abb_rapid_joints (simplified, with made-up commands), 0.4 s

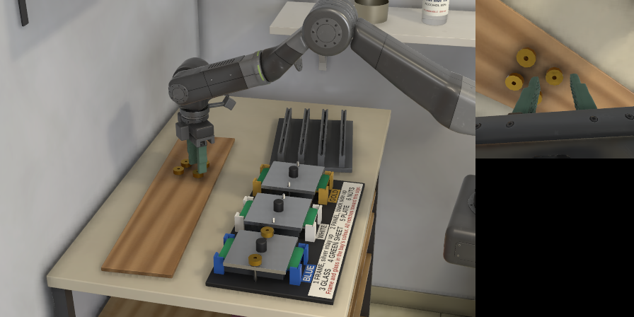R joints -7 71 38 0 71 -43, 778 19 47, 0 0 -100, -76 65 0, 42. Torso joints 469. Base. Camera 17 1526 948, 35 -81 -47, -92 -39 -2
MoveAbsJ [-6.7,70.8,38.5,0.0,70.7,-43.1], v10, fine, tool0;
g_MoveTo 42.2;
Set_torso [468.9];
Set_base [0.0,0.0,0.0];

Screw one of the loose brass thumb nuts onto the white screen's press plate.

MoveAbsJ [-6.6,72.4,38.6,0.0,68.8,-43.1], v60, fine, tool0;
